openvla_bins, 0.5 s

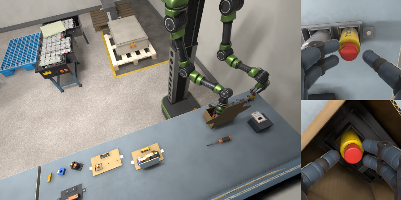R 527 124 1216, 9 50 86, 34 -83 45, 29, tips 0 -23 145, 12 23 147, -12 23 147. L 912 -63 1307, 7 57 82, 98 -18 3, 29, tips 0 24 146, 12 -22 146, -12 -23 147. Base. Camera 1196, -7 -57 -82

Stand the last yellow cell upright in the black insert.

128 128 128 128 128 128 58 128 128 128 128 128 128 128 128 128 128 130 130 128 128 128 47 128 124 127 128 131 128 128 132 127 128 128 128
